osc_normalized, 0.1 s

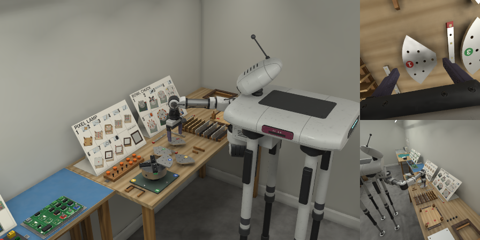R 734 -127 918, 0 -1 -100, 1 100 -1, 99. Base. Camera -488 1559 2063, 51 -73 -45, -82 -57 -2

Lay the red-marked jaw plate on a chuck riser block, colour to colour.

[-0.001, 0.003, -0.048, 0.000, 0.000, 0.000, -0.80, 0.000, 0.000, 0.000]
